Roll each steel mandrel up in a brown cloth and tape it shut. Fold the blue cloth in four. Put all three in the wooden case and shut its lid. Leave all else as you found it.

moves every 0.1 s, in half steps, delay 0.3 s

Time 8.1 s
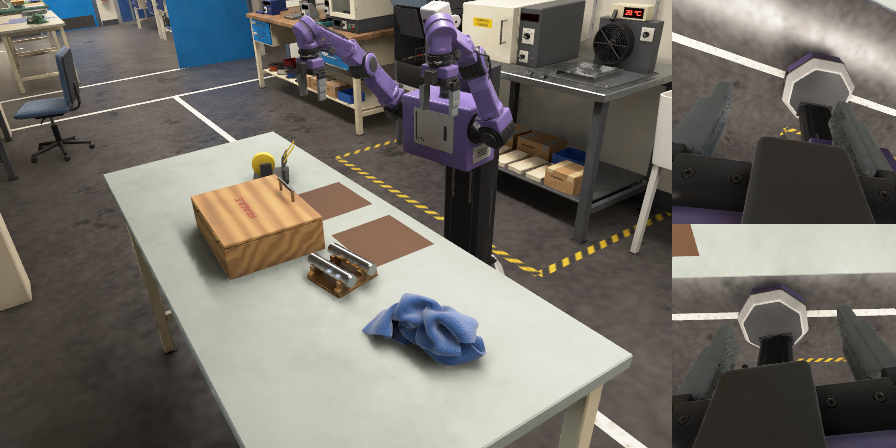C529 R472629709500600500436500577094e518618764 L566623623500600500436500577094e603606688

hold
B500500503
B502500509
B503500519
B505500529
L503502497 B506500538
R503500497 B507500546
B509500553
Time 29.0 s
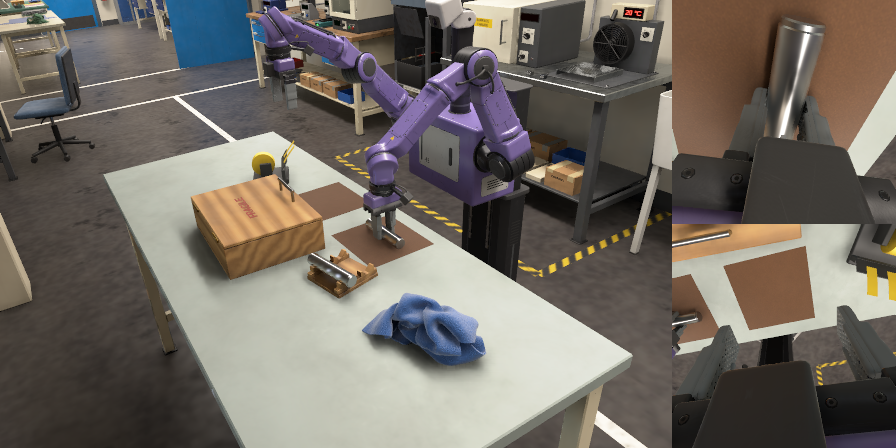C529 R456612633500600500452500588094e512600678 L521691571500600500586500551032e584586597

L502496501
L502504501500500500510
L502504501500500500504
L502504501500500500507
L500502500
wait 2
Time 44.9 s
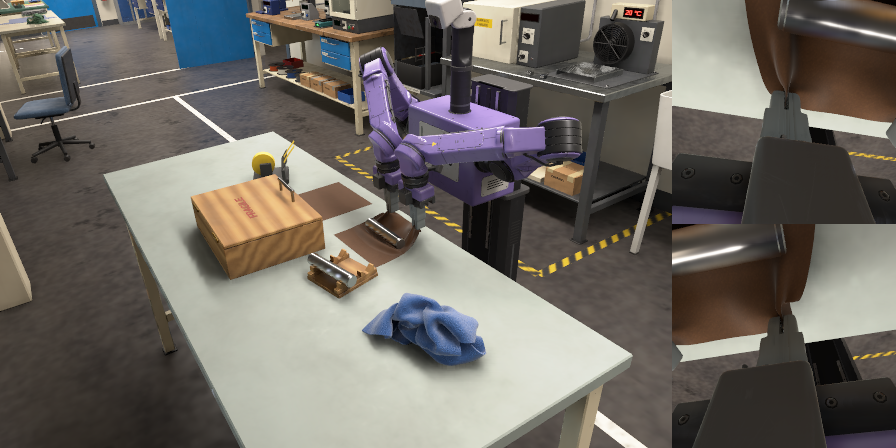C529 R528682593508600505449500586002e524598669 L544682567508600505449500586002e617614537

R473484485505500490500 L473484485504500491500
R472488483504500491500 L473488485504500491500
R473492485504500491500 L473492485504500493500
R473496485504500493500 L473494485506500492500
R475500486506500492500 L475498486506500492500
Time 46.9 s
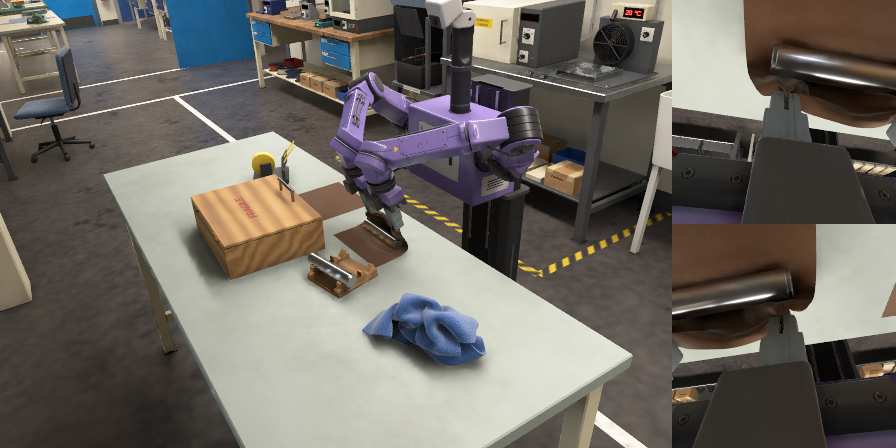C529 R514678584528595516450501586002e516615657 L529678559528595516450500586002e596610542

R488514493505500490500 L487514491506500492500
R488514495505498490500 L488514493506500492500
R490512495504498493500 L490512495504500493500
R495510495503500495500 L493508498502500493500
L496506499
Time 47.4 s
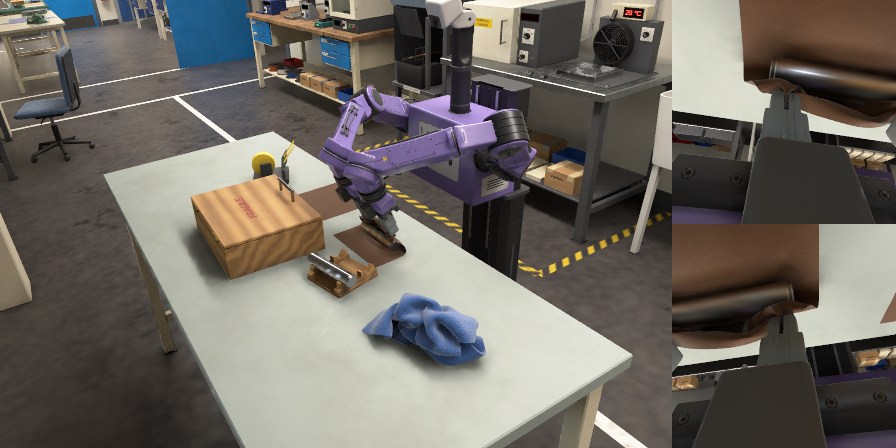C529 R511680582534592520449501586002e515624652 L526681557534592520450500586002e589612543

R498504501501500498500 L498502501501500498500
hold
R500500500
hold
hold
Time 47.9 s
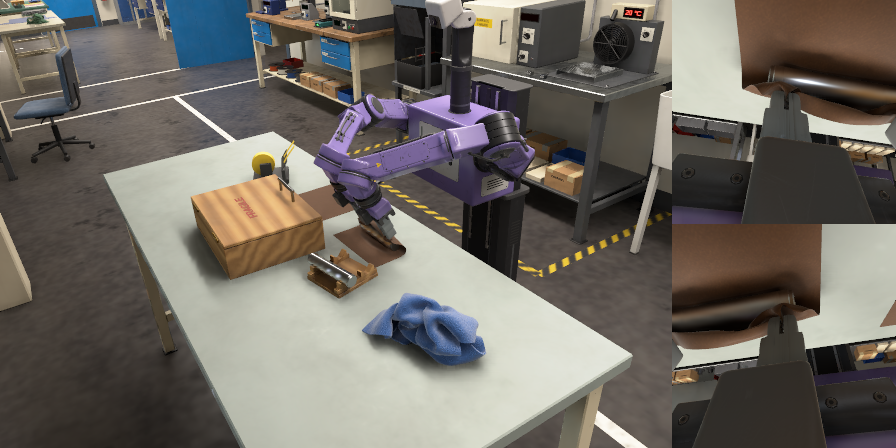C529 R510682582537590521449501586002e515629650 L525682556537590521450500586002e586613544

hold
R498500501500500500510 L500500500
R497500503500500500517
R495500504e493502506
R495498505500500500511e491500507
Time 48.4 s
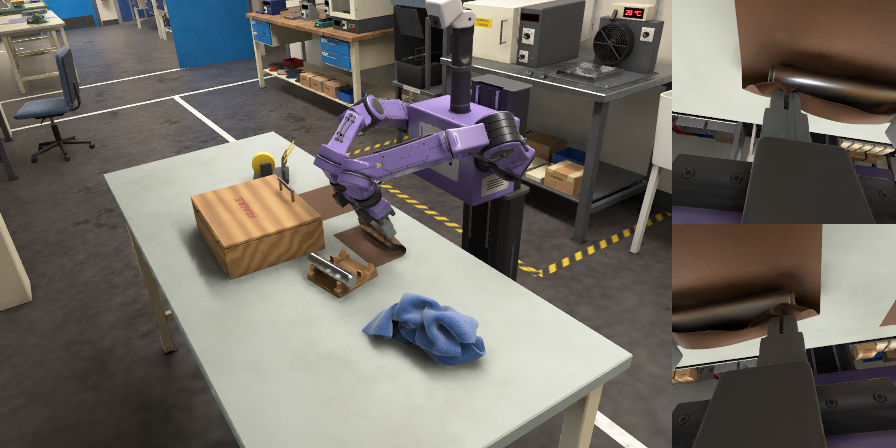C529 R510682582537590521449501586012e515629650 L525682556537590521450500586002e586613544

R495498504
R493498504500500500510
R494496502499500502500
R494494502496500507510
R494490500493500512500
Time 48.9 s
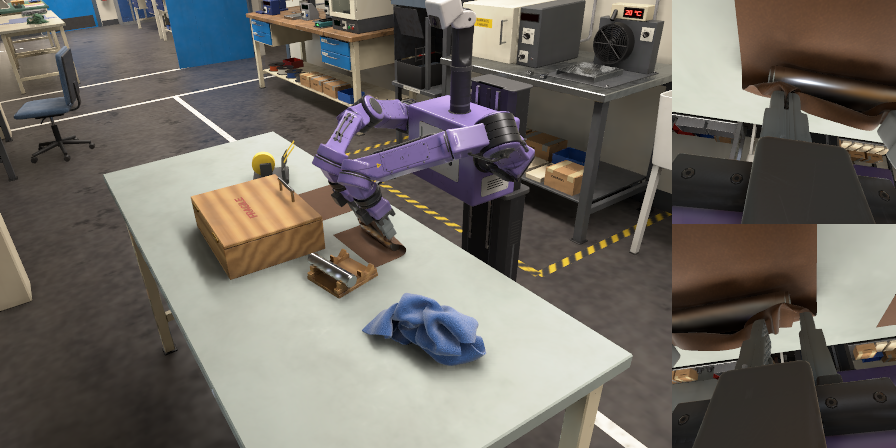C529 R509682583537590521449501586040e514629651 L525682556537590521450500586002e586613544

R494486500492500515507
R493482498490500517500
R491482498490502517503
R493486498492502515500
R496490499493500510500
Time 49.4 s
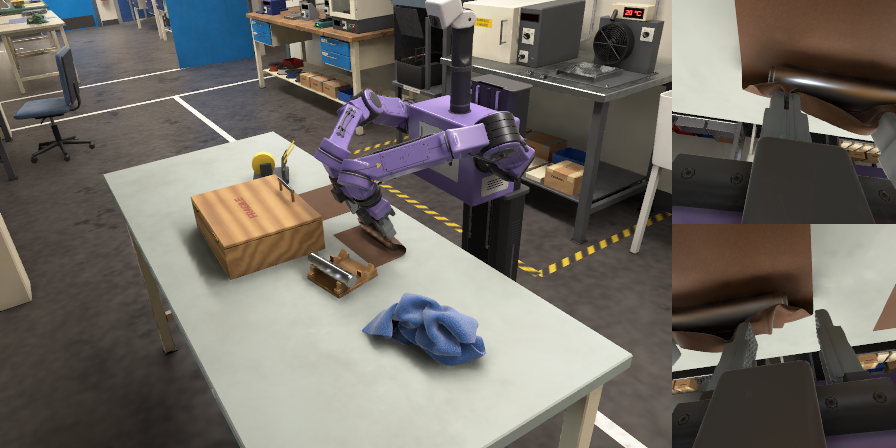C529 R507680583529594517449500586057e514623654 L525682556537590521450500586002e586613544

hold
R500496500499500502500
R500498500
hold
hold
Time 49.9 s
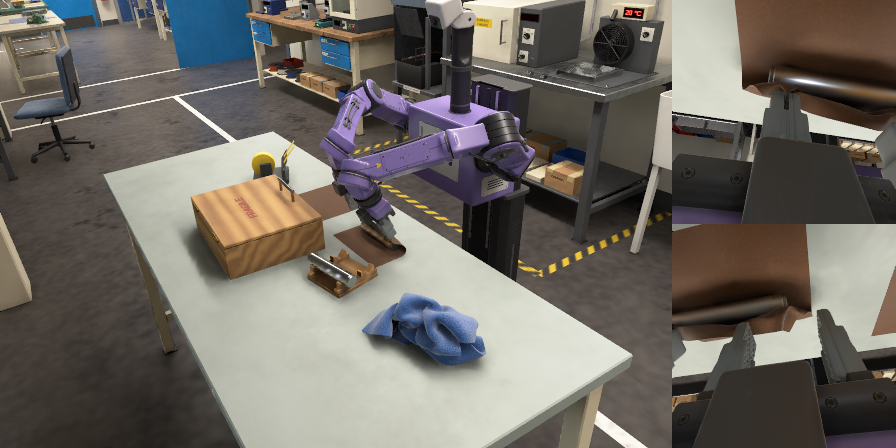C529 R506677582523597513450500586060e515618656 L525682556537590521450500586002e586613544

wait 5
R502500501499500502504
R505500503496500507512
R507500504493500512500
R511502503490500515509
R514504504488500518500
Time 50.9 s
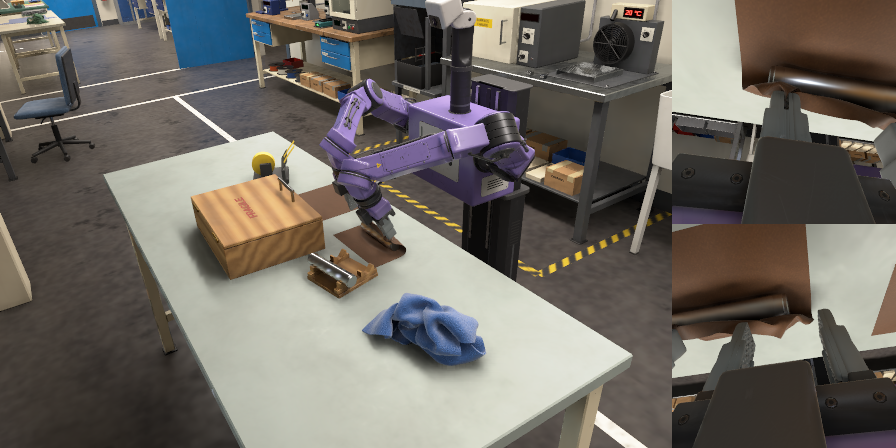C529 R506677582522597513450500586072e516617657 L525682556537590521450500586002e586613544

R514504504488500518503
R512504505490500517500
R512504505492498515500e509472518
R509506504493500512500
R507508502494500508500
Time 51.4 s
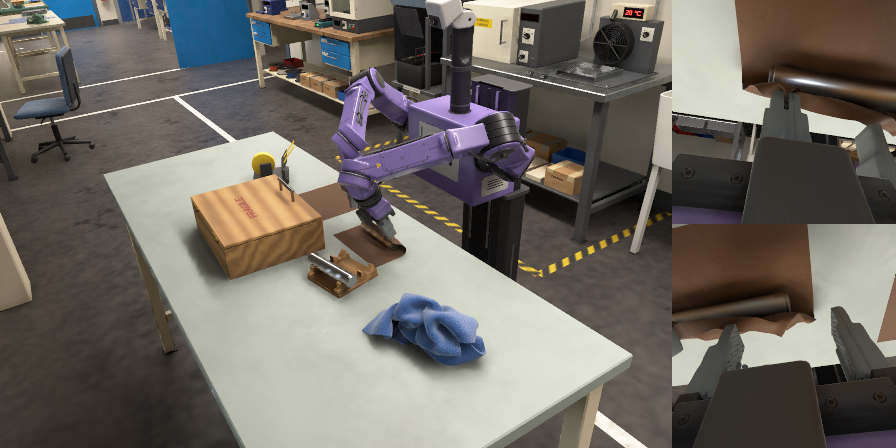C529 R509678583510599505450500586084e519608662 L525682556537590521450500586002e586613544

R504512501495500505500
R504514501497500505500
R504516501
R504516501499500504500
R502514501
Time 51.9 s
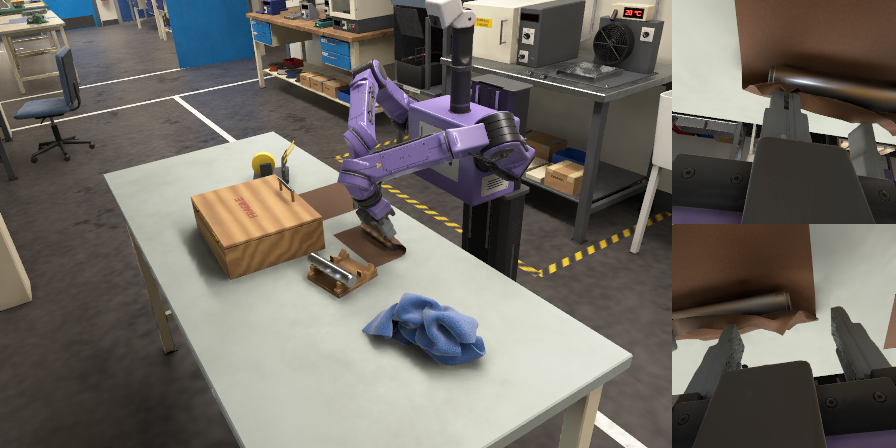C529 R511680584502600501450500586084e520605664 L525682556537590521450500586002e586613544

R501510502499500502500
hold
R500502500
hold
hold
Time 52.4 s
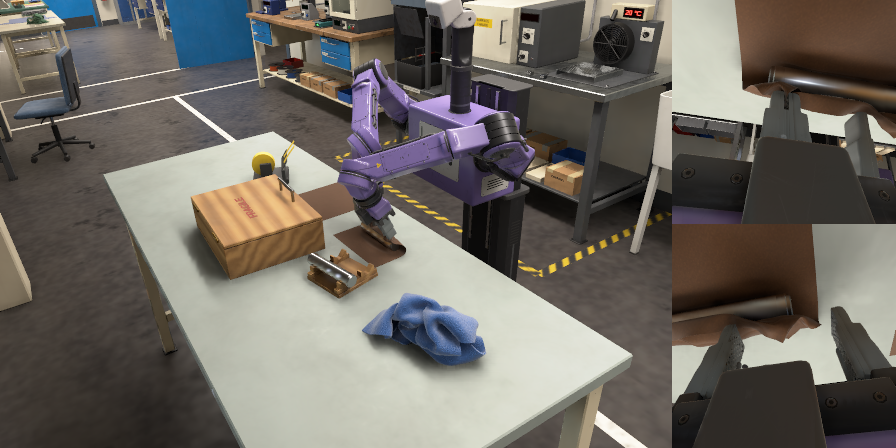C529 R511683584500600500450500586084e520604664 L525682556537590521450500586002e586613544

hold
R500502500
R500504500
R501506502
R501506502
R500506500
R500506500
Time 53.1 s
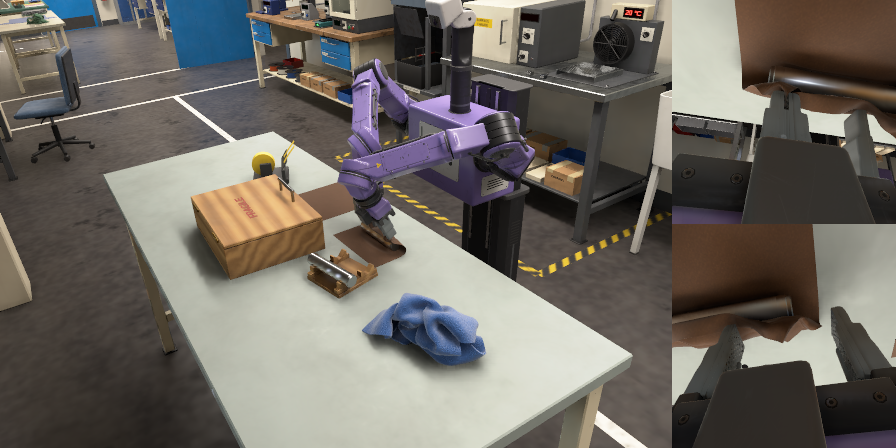C529 R511684584500600500450500586084e520605664 L525682556537590521450500586002e586613544

R500506500
hold
hold
R500508500 L497502497
L495502495
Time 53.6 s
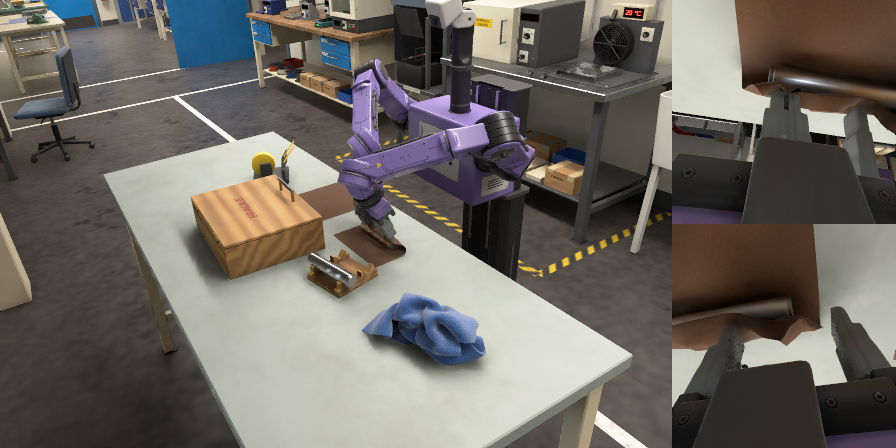C529 R511684584500600499450500586084e520605664 L525682556537590521450500586002e586613544

R501506502 L492502494
L490502493
L489504491
L491504490499498502505
L491504492
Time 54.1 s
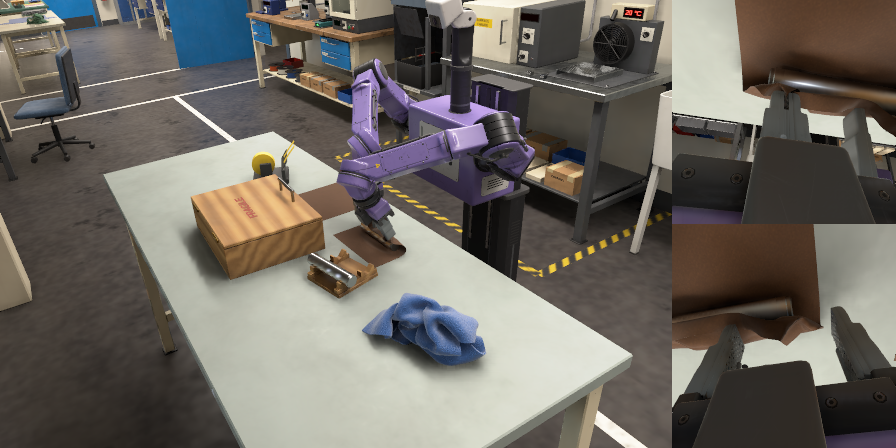C529 R511684584500600499450501586084e520605664 L524682555537590521450500586002e585613544

L491504492499500502506
L491506492
L491506490499500502500
L489506491
L489506491499500502500
